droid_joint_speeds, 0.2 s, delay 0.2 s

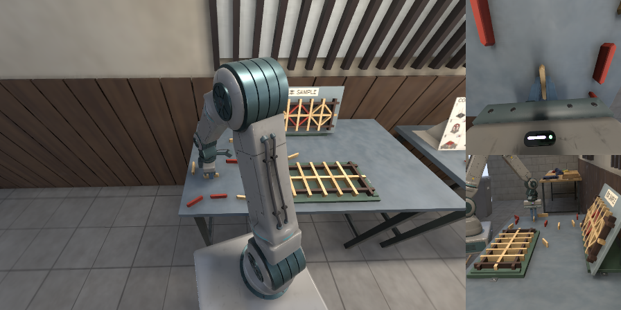R joints -11 21 4 124 -2 36 116, 452 98 17, 0 0 -100, -99 16 0, 9. Torso joints 451. Base. Camera 0 128 622, 66 -19 -73, -28 -96 0

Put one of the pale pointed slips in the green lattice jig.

[0.06, -0.26, 0.01, -0.08, 0.03, 0.34, -0.17, 1.00, 0.000, 0.000, 0.000, 0.00]
